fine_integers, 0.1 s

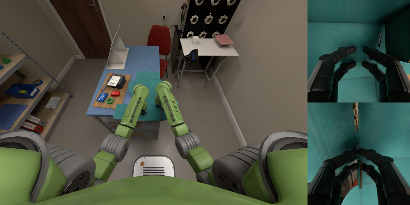R 520 -56 880, 18 0 -98, 2 100 0, 0, tips 19 -8 147, 18 7 147, -18 8 147, -18 -8 148. L 473 109 859, 1 14 -99, 2 99 14, 12, tips 18 15 147, 18 -13 146, -18 -13 146, -18 15 147. Base. Head 0 57. Camera 100 0 1571, 54 0 -84, 0 -100 0
52001,-5566,87987,254,29636,-2,0,1856,-770,14713,1842,655,14696,-1842,793,14749,-1842,-846,14756,47314,10938,85864,271,31251,2137,1223,1810,1523,14681,1842,-1300,14610,-1842,-1315,14631,-1842,1482,14660,0,0,0,16,9984

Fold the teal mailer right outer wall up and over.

52093,-5592,87890,253,29648,3,0,1856,-170,14313,1842,-345,14196,-1842,-307,14149,-1842,354,14156,47183,10867,85034,258,31295,2184,2596,1807,1534,14681,1842,-2688,15099,-1842,-2590,15014,-1842,1521,14706,-3,-19,-5,12,9984
